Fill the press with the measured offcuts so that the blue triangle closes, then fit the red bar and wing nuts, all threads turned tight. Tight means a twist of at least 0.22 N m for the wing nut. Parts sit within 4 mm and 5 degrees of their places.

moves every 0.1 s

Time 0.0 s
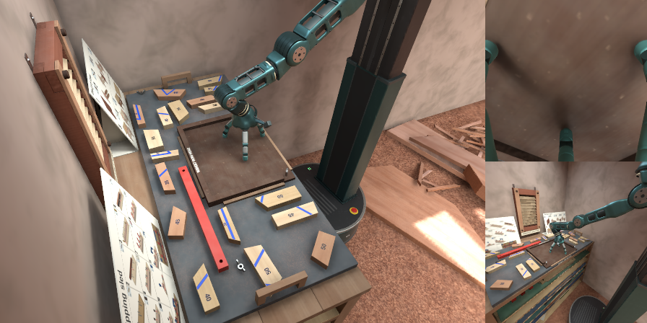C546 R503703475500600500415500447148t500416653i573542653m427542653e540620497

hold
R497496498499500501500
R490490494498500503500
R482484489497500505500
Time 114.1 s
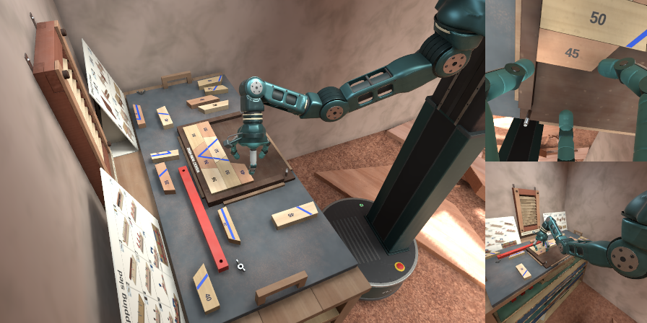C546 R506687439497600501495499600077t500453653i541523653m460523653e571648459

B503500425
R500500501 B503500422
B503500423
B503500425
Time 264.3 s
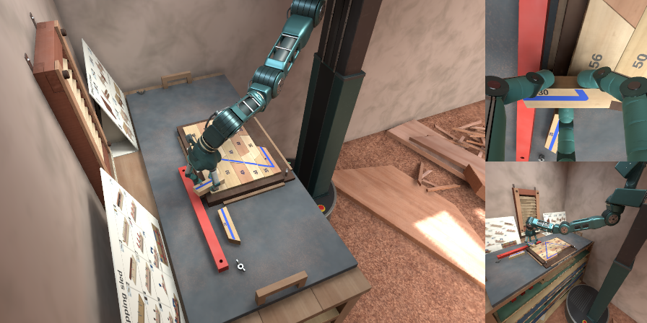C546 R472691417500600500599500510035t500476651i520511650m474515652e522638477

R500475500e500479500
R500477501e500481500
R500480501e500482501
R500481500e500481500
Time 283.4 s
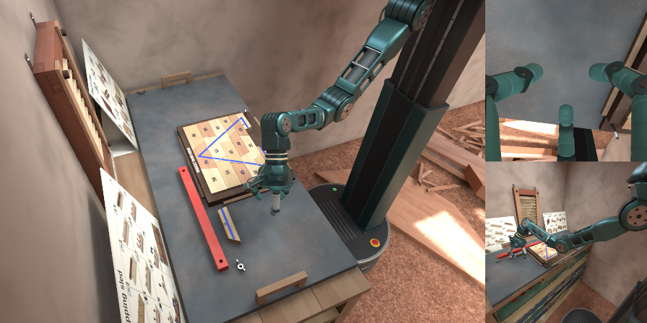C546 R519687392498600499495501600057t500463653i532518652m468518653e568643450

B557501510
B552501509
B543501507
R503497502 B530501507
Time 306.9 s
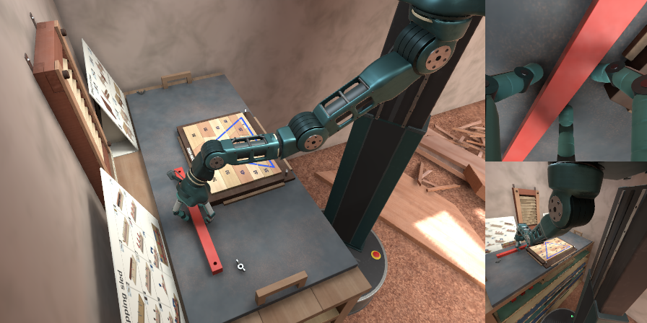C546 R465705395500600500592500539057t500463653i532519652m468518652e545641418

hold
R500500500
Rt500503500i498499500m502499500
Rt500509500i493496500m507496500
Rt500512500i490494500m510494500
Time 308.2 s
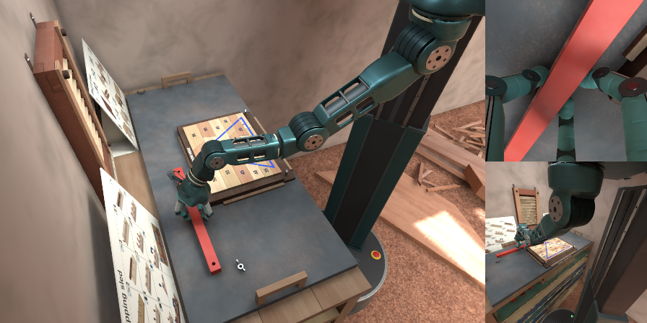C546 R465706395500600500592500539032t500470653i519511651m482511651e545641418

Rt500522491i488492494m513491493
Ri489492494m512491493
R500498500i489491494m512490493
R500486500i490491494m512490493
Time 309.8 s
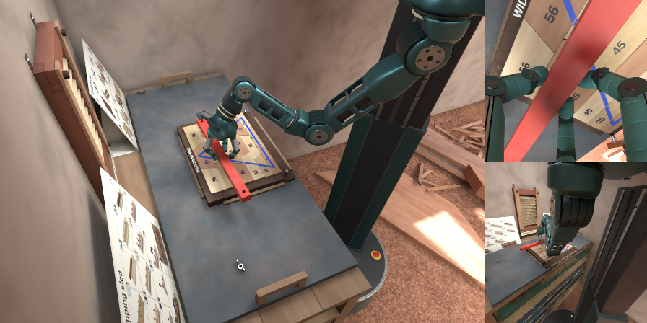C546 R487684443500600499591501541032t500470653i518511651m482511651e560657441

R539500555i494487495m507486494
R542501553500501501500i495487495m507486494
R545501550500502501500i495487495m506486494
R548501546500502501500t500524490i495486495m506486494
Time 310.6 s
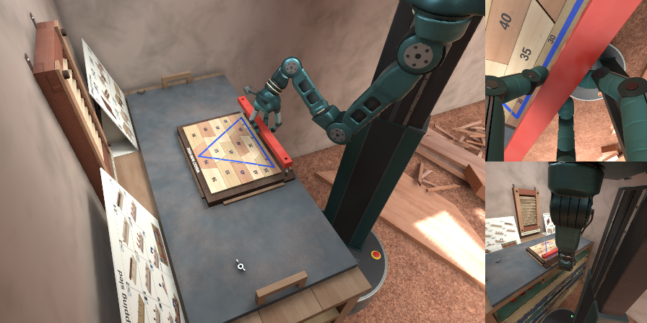C546 R523687478496600498592504538032t500470653i519511651m482511651e584667453

R510516507i495486495m506486495
R502512501i495486495m506486495
R500505500i495486495m506486495
Ri495486496m506486495
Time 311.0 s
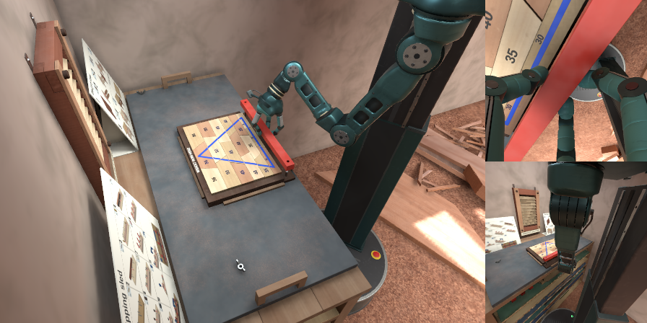C546 R524691479496600498593504537032t500470653i519511651m482511651e588669452

Ri495486496m506486495
Ri495486496m506486495
R500500500501500500500i495486495m506486495
R500501500502500499500i495486495m506486495
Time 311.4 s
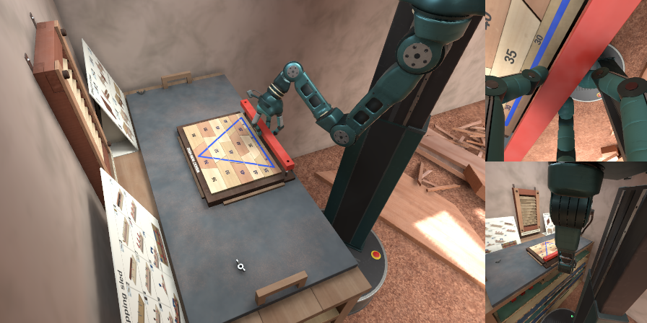C546 R524691479497600499593503537032t500470653i519511651m482511651e588669452

R500503499i495486495m506486495
R500505500i495486495m506486495
R500505500t500524489i495486495m506486495
R500504500i495486495m506486495
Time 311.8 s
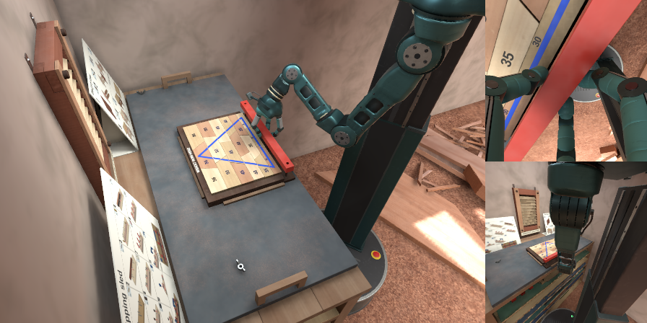C546 R524693479497600500593502538032t500470653i519511651m482511651e588669451

R501505500i495486495m506486495
R501505500i495486495m506486495
R500504500i495486495m505486495
R500504500i495486495m505486495
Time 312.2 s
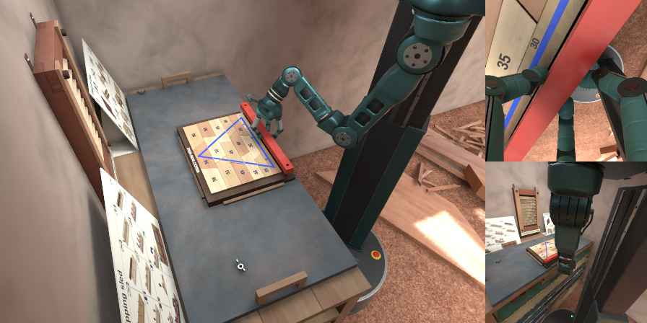C546 R524695479497600500593502537032t500470653i519511651m482511651e589669451

Ri495486495m505486495
Ri495486495m505486495
Ri495486495m505486495
Ri495486495m505486495
Ri495486495m505486495
R501499500500499501500i495486495m505486495
Ri495486495m505486495
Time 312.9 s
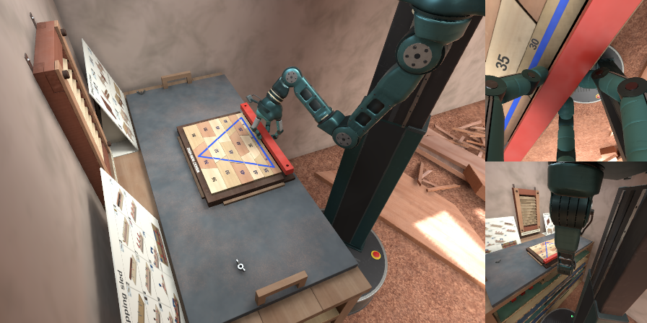C546 R524696479497600500592503538032t500470653i519511651m482511651e589669450

R502499501500499500500i495486495m505486495
R502499501i495486495m505486495
R502499501500498500500i495486495m505486495
R503499501i495486495m505486495
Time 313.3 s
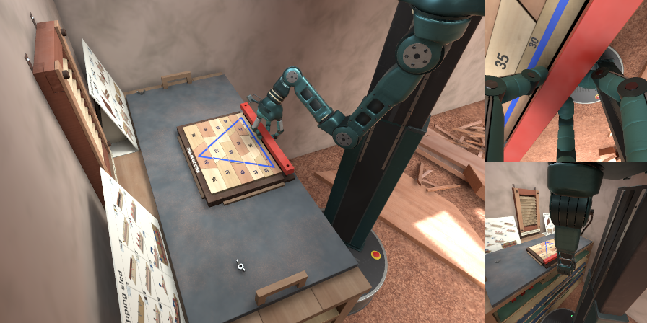C546 R525696479497600500592503539032t500470653i519511651m482510651e590670450

Ri495486495m505487496
Ri495486495m504487496
R502499500i495486495m504487496
R501499500500500500500i495486495m504487496
R501499500500501500500i495486495m504487496
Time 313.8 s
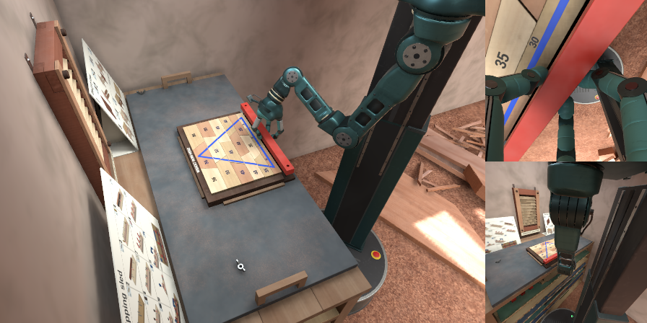C546 R525696479496600500592503539031t500470653i518511651m483510650e590670450

R500499500i495486495m504487496
Ri495486495m504487496
R501499501i495486495m504487496
Ri495486495m504487496
Ri495486495m504487496
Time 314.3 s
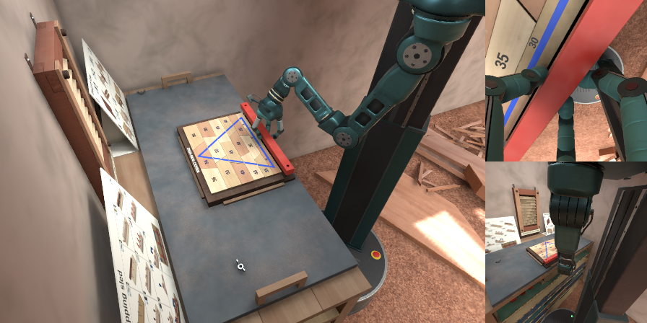C546 R525696479496600500592503539031t500470653i518511651m482510650e590670450

Ri495486495m504487496
Ri495486495m504487496
Ri495486495m504487496
Ri495486495m504487496
Ri495486495m504487496
R502500500500499500500i495486495m504487496
Ri495486495m504487496
R503499501500499499500i495486495m504487496
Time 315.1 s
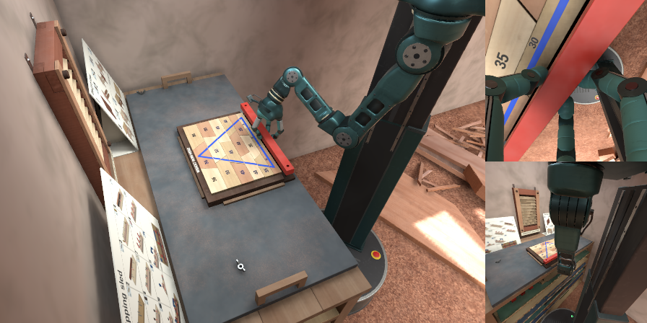C546 R525696479496600500592503539031t500470653i518511651m483510650e590670450

R504499501501498499500i495486495m503487496
R504499502i495486495m503487496
R505499502500499500500i496486495m503487496
Ri496486495m502488497
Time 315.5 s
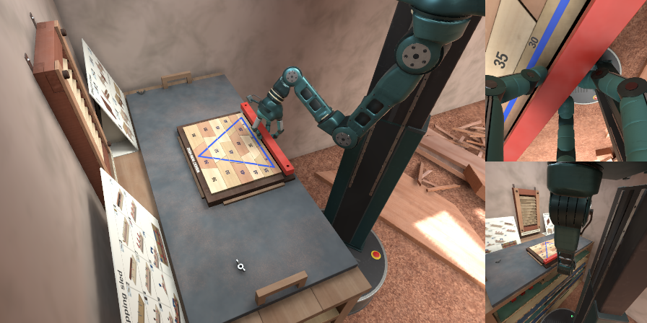C546 R525696479497600500591503541031t500469653i518510650m483510650e590669451

Ri496486495m502488497
R504499501i496486495m502488497
R503499500i496486495m502488497
R502499500500501499500i496486495m502488497
Ri496486495m502488497
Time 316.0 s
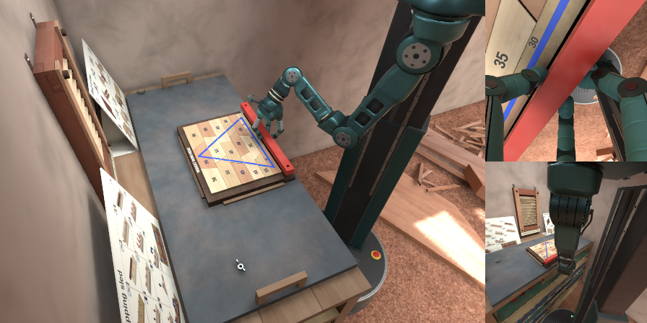C546 R525696479497600500592503540031t500469653i518510650m483510650e590669451

Ri496486495m502488497
Ri496486495m502488497
Ri496486495m502488497
Ri496486495m502488497
Ri496486495m502488497
Ri496486495m502488497
Ri496486495m502488497
Ri496486495m502488497
R503499501500499500500i496486495m502488497
Ri496486495m502488497
R504499501500499500500i496486495m502488497
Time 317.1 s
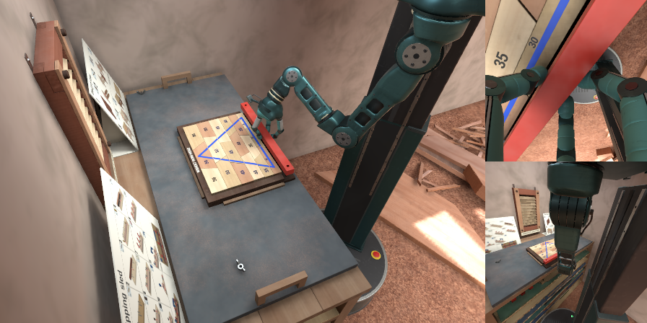C546 R525696479497600500591503540031t500469653i518510650m484510650e589669451

R505499501i496486495m502488497
R506499502501498500500i496486495m502488497
Ri496486495m501488497
R507499503500498499500i496486495m501488497
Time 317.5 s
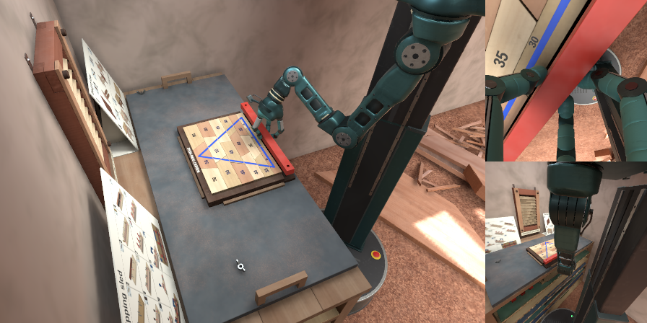C546 R525696479496600500591503542030t500469653i518510650m484509650e590670451

Ri496486496m501488498
Ri496486496m500489498
R505499501i497487496m500489498
R504499500500501499500i497487496m500489498
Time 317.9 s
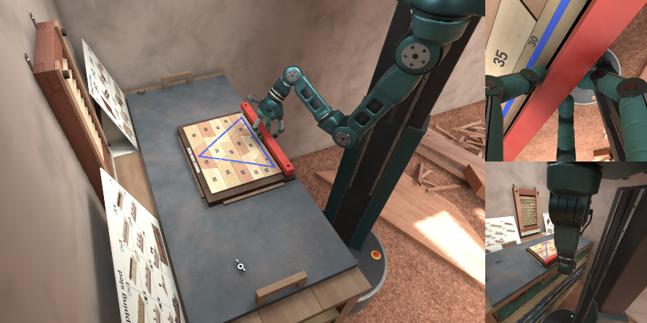C546 R525696479496600500590503543030t500468653i517510650m485509650e590669451

R503500500500502500500i497487496m500489498
R502500500i497486496m500489498
R503499500i497487496m500489498
R504499501501499499500i497487496m500489498
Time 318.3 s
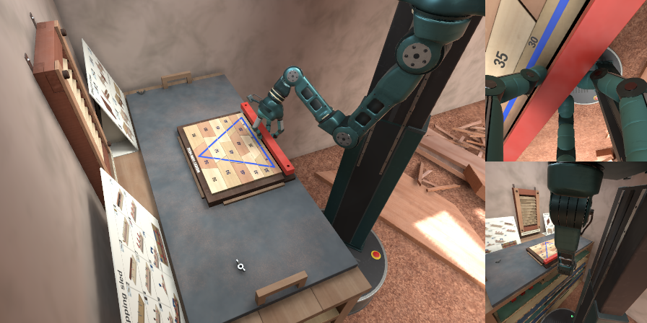C546 R525696479496600500591504541030t500469653i517510650m485509650e590669451

Ri497486496m500489498
Ri497487496m500489498
Ri497486496m500489498
Ri497486495m500489497
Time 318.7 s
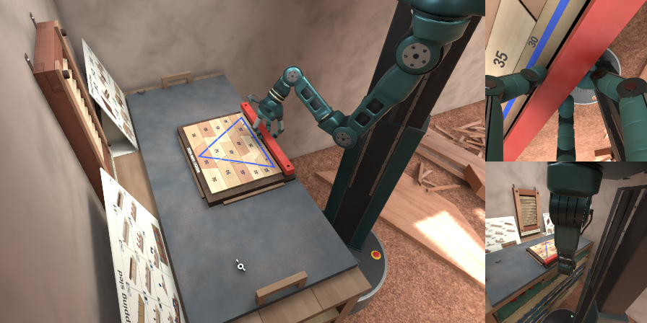C546 R525696479496600500591503542030t500468653i517510650m485509650e590669451

Ri497486495m500489497
Ri497486496m500489498
Ri497487496m500489498
Ri497487496m500489498
R505500502500499500500i497486496m500489498
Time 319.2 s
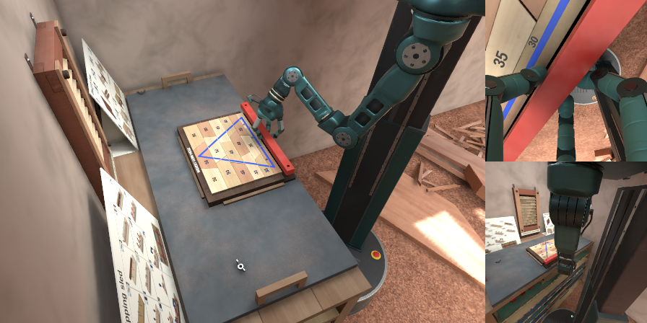C546 R525696479496600500591503542030t500468653i517510650m485509650e590669451

R506500502i496486496m500489498
R507499502500498499500i497486496m500489498
R508499503i497487496m500489498
R508500503500498499500i497487496m499489498
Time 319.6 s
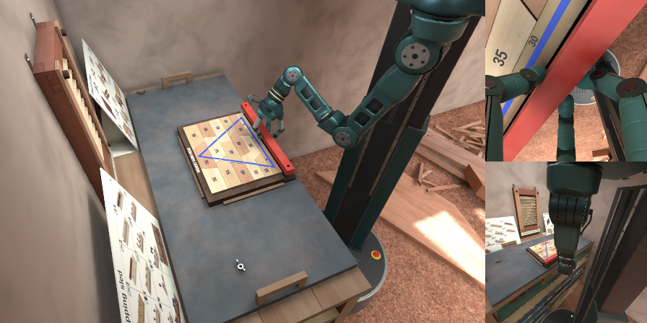C546 R525696479496600500590504543029t500468653i517510650m485508650e590669451

R509499503i497487495m499490498
Ri497487495m499490498
R507500502500501499500i498487496m498490499
R505500501t500525491i488493493m511494493
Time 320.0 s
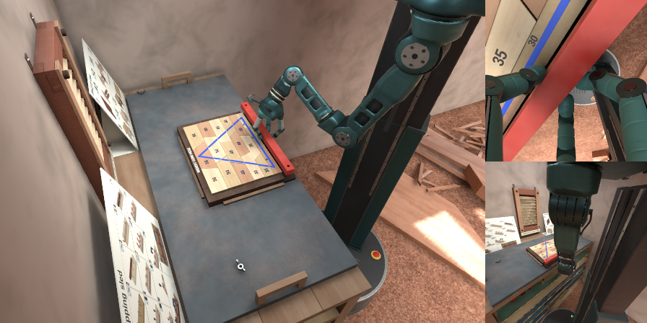C546 R525696480496600500590504544028t500467653i516509649m486508649e590669451

R504500500500502499500
R503500500
R504500501
R504500501500499499500i490494495m509495495
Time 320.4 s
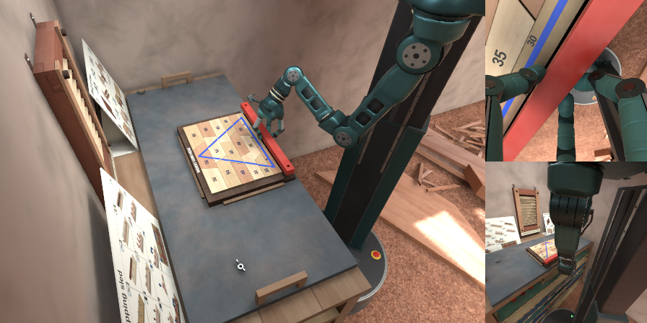C546 R525696480496600500591504542026t500467654i514508649m488507648e590669451

R505500501
hold
hold
R503500500500501499500
R501500499500502499500i491494495m507495496
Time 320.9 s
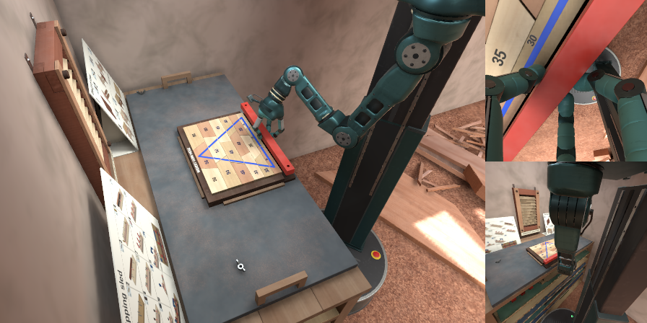C546 R525696479496600500591503542026t500467654i514508649m488507648e590669451

R499499499500503499500
R498499498501503500500i492494495m507495496
R496499498501503500500i492494496m507494496
R496500498500503500500i493494496m507494496
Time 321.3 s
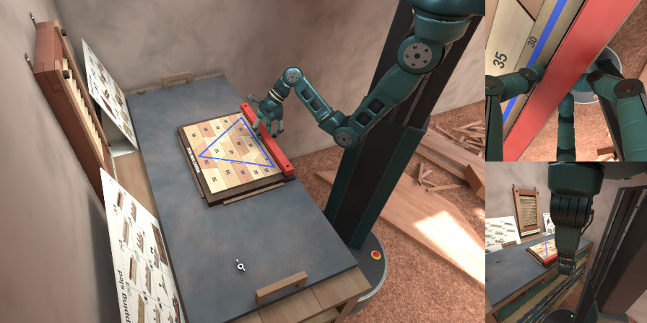C546 R525696479497600501592503540025t500466654i513508648m488507648e589670450

Ri494494496m507494496
Ri494494496m507494496
Ri494494496m507493496
Ri494494496m507493496
Rt500520494i496496497m505495497
R496501498t500507498i498498499m502498499
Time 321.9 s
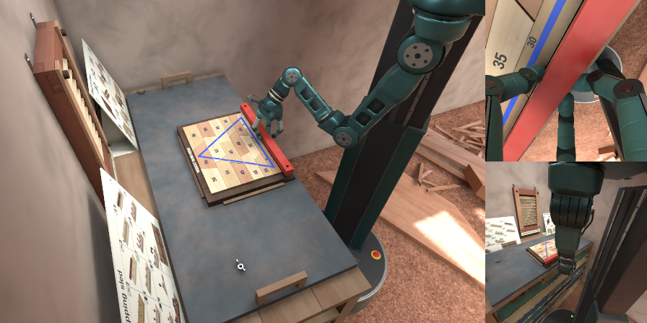C546 R525696479498600500592502539025t500466654i513507649m488507648e589669450

R495502497t500499500i501500500m499500500
R493502496t500499500i501501500m499501500
R491502495499501502500t500498500i502501500m498501500
R492502496497500507500t500498499i503501500m498501500
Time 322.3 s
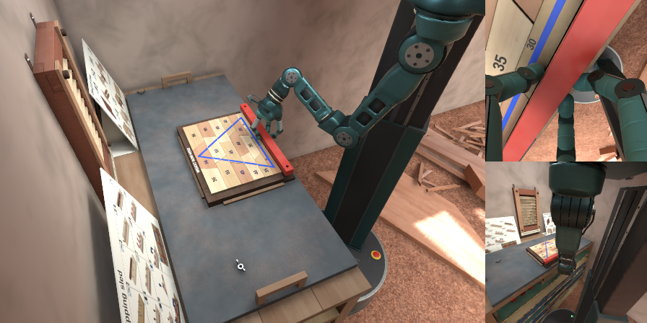C546 R525696479497600501593502538029t500464654i514508649m486508648e589669450

R494503496494500513500t500495499i508504501m493504501
R495505496493500516500t500494499i517510503m484510503
R497507496492500516500t500498499i519511503m481511503
R498507497493500515500t500502499i518510502m482510502
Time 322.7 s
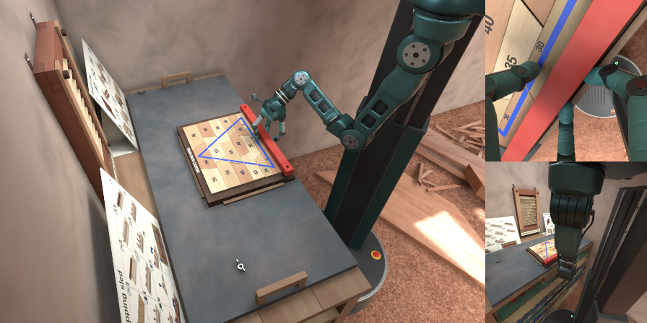C546 R523697478478597492590524537055t500459653i529517651m472516651e596671448

R500507500494500514500i512507501m487507501
R502508501495500511500m492505501
R503507501496500508500t500501500i502501501m498501501
R502504500498500505500t500501500i495497500m506497500
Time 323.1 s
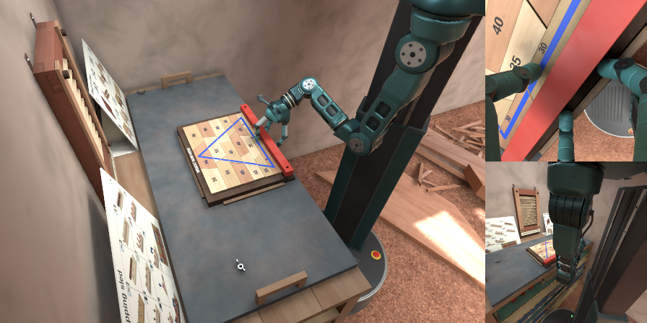C546 R523700478463592486585540535071t500462652i540523652m459523652e602673445

R500502500499500502500i493496500m508495500
Ri493496500m507496500
hold
hold
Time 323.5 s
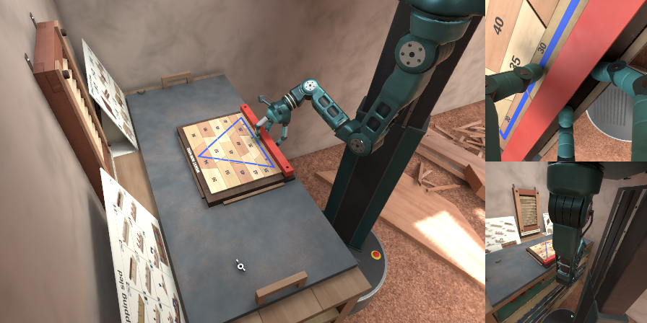C546 R523701478460590484584543534060t500463652i533519652m467519652e602673444

hold
R502498500501500499500
R503496501502500496500
R501494500504500489500
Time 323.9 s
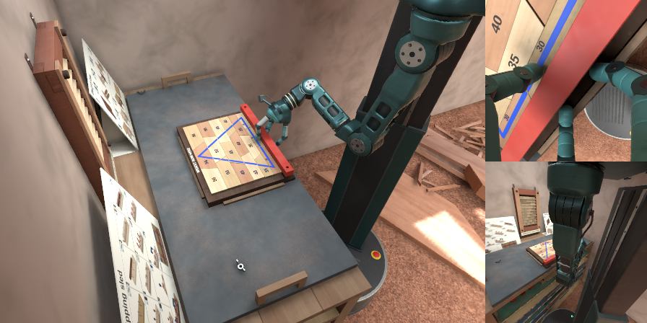C546 R524700478463592485585540535059t500463652i532519653m467519653e602673445

R498491500507500482500
R497490499509500479500
R496490499509500479500
R497492498507500483500
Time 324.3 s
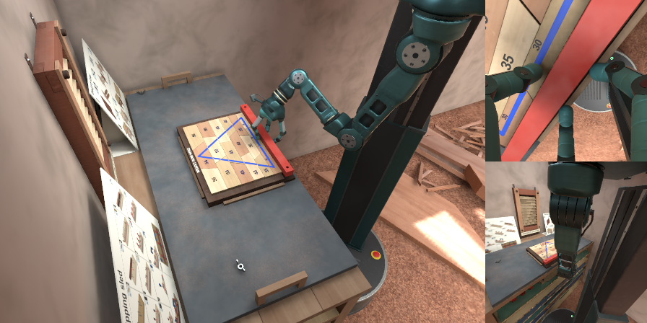C546 R524697479489599496592511538058t500463652i532519653m467519653e592670450

R498494499505500489500t500502500i497499500m502499500
R499497499503500495500t500508500i493496500m507496500
Rt500512500i490494500m510494500
Rt500512500i489494500m511494500
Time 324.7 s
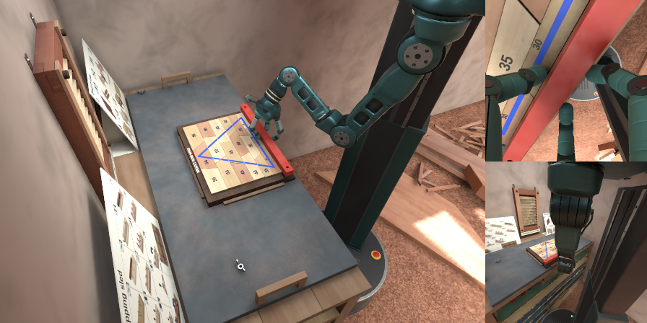C546 R523695478500600501593500538046t500470652i527516653m473516653e587669451

Rt500501500i497498499m503498499
Rt500506497i492495496m508495496
Rt500513494i485491492m515491492
Rt500517493i481489491m518489491
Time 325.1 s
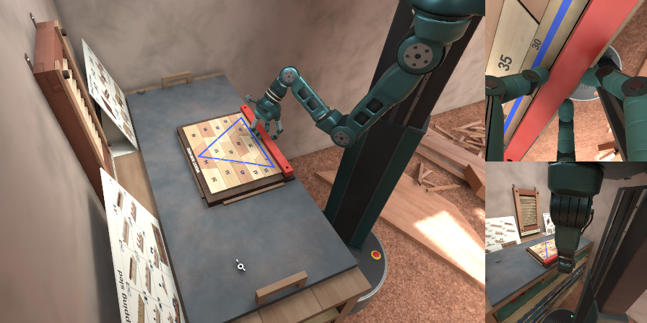C546 R524695478500600501593500538038t500471653i523513652m477513652e587669451

R500499500i483490492
Rt500518493i483490492m516491492
Ri485491492
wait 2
R499499500
R500499500
R500500500
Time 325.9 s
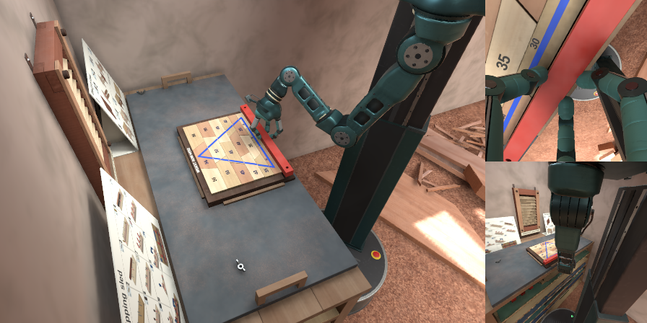C546 R524695479500600501593500538032t500469653i518510650m482510650e588669451

R500502500
R500504500
R499504499
R499503499
